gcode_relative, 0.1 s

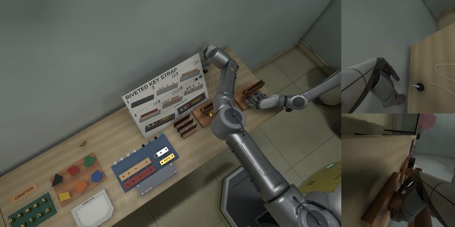R 571 -141 43, 87 -3 -48, 2 100 -2, 34, tips 13 16 134, 15 85 135, 7 48 69, -11 47 61. L 864 -39 102, 26 22 -94, -63 77 1, 25, tips 14 -22 134, 17 -79 135, 7 -47 81, -11 -44 71. Base. Camera 380 517 1135, 30 -20 -93, -56 -83 0

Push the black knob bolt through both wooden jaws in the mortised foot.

T1 G91 G1 X0.0 Y0.0 Z0.0 A0.0 B0.0 C0.0 S42.4
T1 M100 (thumb) -0.3 1.4 0.3
T1 M100 (index) 0.2 -1.5 0.0
T1 M100 (middle) 0.0 -1.3 1.6
T2 G91 G1 X0.0 Y0.0 Z0.0 A0.0 B0.0 C0.0 S24.9
